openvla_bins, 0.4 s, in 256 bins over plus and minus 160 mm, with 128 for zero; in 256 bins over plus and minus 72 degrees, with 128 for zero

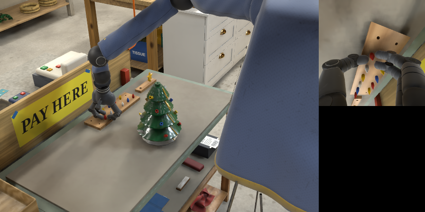R -255 54 1851, -2 71 71, -95 -23 20, 14, tips 0 -19 158, 15 18 160, -15 17 160. Base. Camera 1070, -3 -84 -54

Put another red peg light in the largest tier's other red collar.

128 128 129 128 128 128 1 128 134 128 128 122 127 128 122 128 128 128 128
